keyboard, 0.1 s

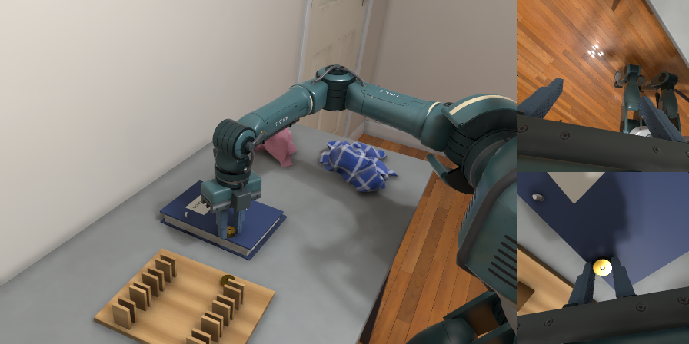R -18 599 746, 0 100 0, 82 0 57, 25. L 250 350 120, 0 100 0, -8 0 100, 110. Base. Camera 645, 3 52 85, 100 -7 0

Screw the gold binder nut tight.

R> e6 x4
